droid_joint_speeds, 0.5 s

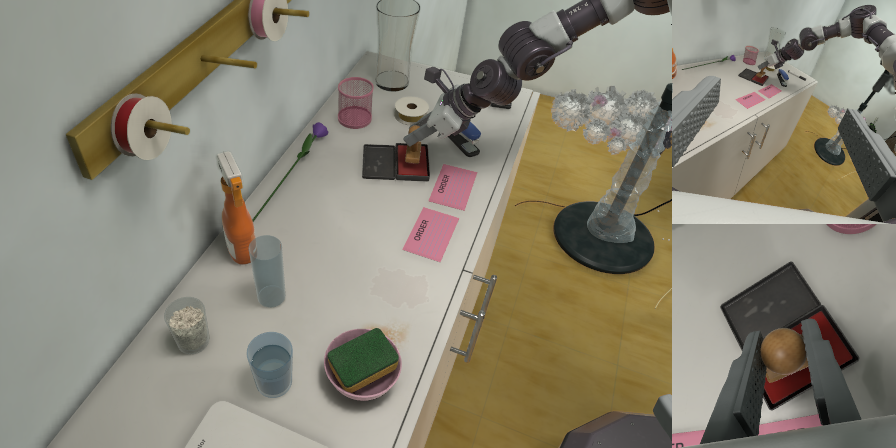R joints 42 104 -82 93 -18 -18 -54, 347 -758 76, 46 -48 -75, -72 -69 0, 30. L joints 81 39 -58 89 -49 53 -109, 509 15 407, -27 -95 -13, -96 26 6, 104. Torso joints 702. Camera 895 84 846, -28 -63 -72, -91 41 0

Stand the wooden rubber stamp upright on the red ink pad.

[-0.03, -0.05, -0.05, -0.05, 0.07, 0.00, 0.00, 0.50, 0.00, 0.00, 0.00, 0.00, 0.00, 0.00, 0.00, 0.00, 0.000]
